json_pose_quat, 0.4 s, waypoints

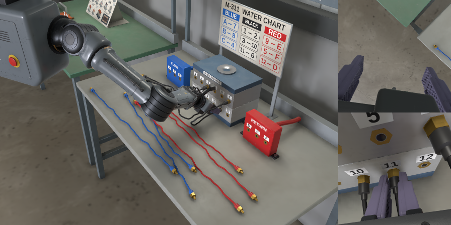R 464 -603 848, 64 -41 -64, -54 -84 0, 16. L 535 396 1315, 0 0 -100, 0 -100 0, 94. Base. Camera -764 -975 1771, 72 36 -59, 44 -90 -1
{"right": {"position": [0.464, -0.603, 0.848], "rotation": [0.119, 0.871, -0.254, 0.404], "gripper": 0.016}, "left": {"position": [0.535, 0.396, 1.315], "rotation": [0.000, 1.000, 0.000, 0.000], "gripper": 0.094}, "base": [0.000, 0.000, 0.000]}

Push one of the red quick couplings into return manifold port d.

{"right": {"position": [0.463, -0.602, 0.847], "rotation": [0.116, 0.872, -0.253, 0.402], "gripper": 0.029}, "left": {"position": [0.534, 0.396, 1.315]}}
